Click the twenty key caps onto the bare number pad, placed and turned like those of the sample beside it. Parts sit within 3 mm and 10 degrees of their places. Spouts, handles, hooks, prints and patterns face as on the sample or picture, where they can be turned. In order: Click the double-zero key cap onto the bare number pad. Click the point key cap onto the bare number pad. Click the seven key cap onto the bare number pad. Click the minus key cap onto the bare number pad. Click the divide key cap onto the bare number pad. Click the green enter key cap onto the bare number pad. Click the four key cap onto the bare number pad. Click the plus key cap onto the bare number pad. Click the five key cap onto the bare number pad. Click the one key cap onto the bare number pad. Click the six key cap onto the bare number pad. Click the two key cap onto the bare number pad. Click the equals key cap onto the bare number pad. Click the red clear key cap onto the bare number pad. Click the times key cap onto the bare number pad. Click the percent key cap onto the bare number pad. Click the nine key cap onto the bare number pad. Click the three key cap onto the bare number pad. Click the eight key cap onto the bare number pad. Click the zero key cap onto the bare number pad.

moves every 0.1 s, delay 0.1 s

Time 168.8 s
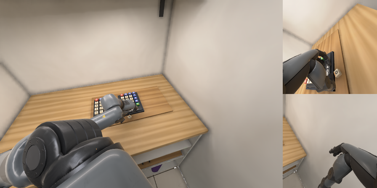C541 R583550283499600500577500564096t517487622i529606623m506607625r482607621e610526190 L481638359489598518425504434014t517475607i526432609m506457575r487460567e403592274 E550542

hold
hold
L499507500
L498515500
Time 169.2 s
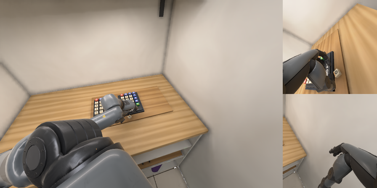C541 R583550283499600500577500564096t517487622i529606623m506607625r482607621e610526190 L481639360489598518425504434014t517475607i526432609m506457575r487460567e403592274 E550542

L498518500
L499516500t500498500i500503500
L500511499t500495500i499505500
L500505499
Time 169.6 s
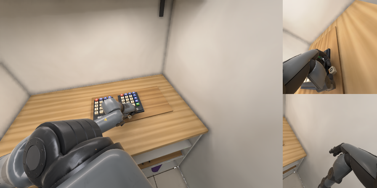C541 R583550283499600500577500564096t517487622i529606623m506607625r482607621e610526190 L480646360489598518425504434012t517474607i526435609m506457575r487460567e405594272 E550542

L500502500i499505500
Lt500503500i500501499
Lt501495498i499508496m500500499r500500498
L500500500t502486493i499515491m500500497r500500497
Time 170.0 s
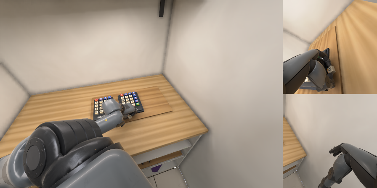C541 R583550283499600500577500564096t517487622i529606623m506607625r482607621e610526190 L480646360489598518425504434009t517473607i525438608m506457575r487460566e405594272 E550542

L500497500t503478490i498519488
L500493500500499500500i499517489m500500497r500500497
L500486500500496500500t505479490i498520488m500500497r500500497
L499478501500492500500m500500497
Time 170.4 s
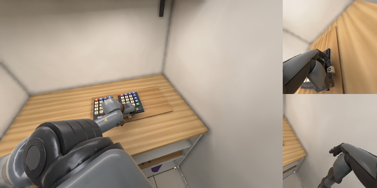C541 R583550283499600500577500564096t517487622i529606623m506607625r482607621e610526190 L480643360489598517427504432006t515470607i525439608m506456571r487460563e405594272 E550542

L499474503500485500500m500500497r500500497
L499476504500476501500m500500497
L498486506500466501500
L497495508500459501500t505481491i498518488m500500497r500499497
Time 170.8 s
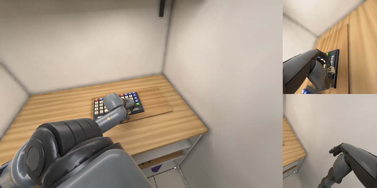C541 R583550283499600500577500564096t517487622i529606623m506607625r482607621e610526190 L479634361484598512454504411006t515470607i525439609m506456567r487460560e411603273 E550542

L496499509500455501500t505482491m500500497
L496500509501453501500t505483491i498517489e544533526
L496500509501452501500t505483492i499517490m500499498r500499499e547529530
L496500509500453501500t505484492i499516490e551524530
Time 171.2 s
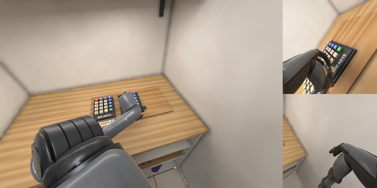C541 R583550283499600500577500564096t517487622i529606623m506607625r482607621e610525190 L476633365480598500522504402006t515470607i525439609m506456564r487458557e430617282 E550542

L497499508500459501500r500499499e548518526
L497499507500466501500e559519511
L496499507500468501500e582520497
L496499507500464501500e600511496
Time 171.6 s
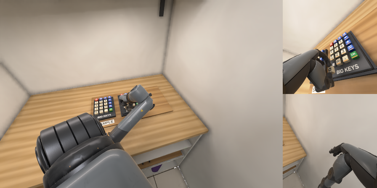C541 R583550283500600500577500564096t517487622i529606623m506607625r482607621e610525190 L474633368484598489570504429006t516470607i525439609m506455564r486458556e457626287 E550542

L496500507500457501500e605495507
L496502507499454501500e595480519
L495502508499453501500e581468529
L495501508499455501500e566462534
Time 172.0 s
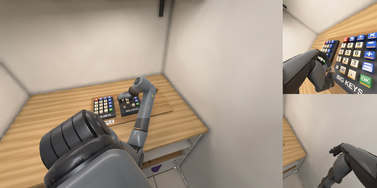C541 R583550283499600500577500564096t517487622i529606623m506607625r482607621e610525190 L472633370495598481599503489006t516470607i525439609m506455564r486457556e497619294 E550542

L495501507500459501500e550459535
L496503505500467500500e533465530
L498504503500476500500e519474523
L499505502500486501500e509485514
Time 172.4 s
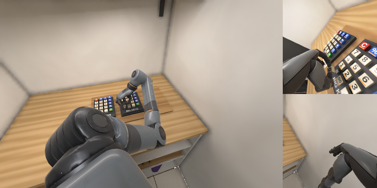C541 R583550283499600500577500564096t517487622i529606623m506607625r482607621e610525190 L471635372505598480592503538006t516470607i525439609m506455564r486457556e512604307 E550542

L499505502500493501500
L499504500
hold
hold
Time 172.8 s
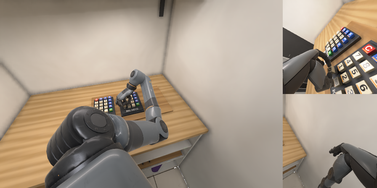C541 R583550283499600500577500564096t517487622i529606623m506607625r482607621e610525190 L470636373506598480590504544006t516470607i525439609m506455564r486458556e513603308 E550542

L500500500
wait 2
L500504501499499501500
L501508501498498502500t504488495i499512493
L500508500t502496498i500505498
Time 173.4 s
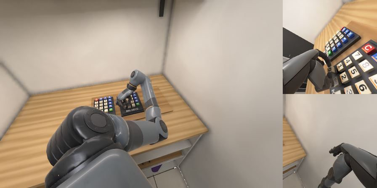C541 R583550283499600500577500564096t517487622i529606623m506607625r482607621e610526190 L471638373504598479589506545006t516470607i525439609m506455564r486457556e513603309 E550542

L500506500t500501500i500499500
L500504500t500502500
L500503500t500502500i500498500
L501502500t500503501i500498500
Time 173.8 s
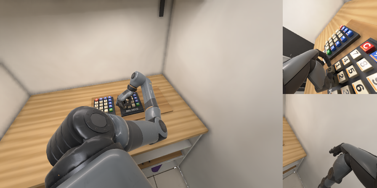C541 R583550283499600500577500564096t517487622i529606623m506607625r482607621e610526190 L471640373504598479589506545009t515471607i525437610m506455564r486458556e512603309 E550542

L502500501t500503501i500498500
L501496500501500499500t500504501i500498499
L499492498502501498500t502500501i500504499m500501511r500502511
L500492498t502497501i500506500
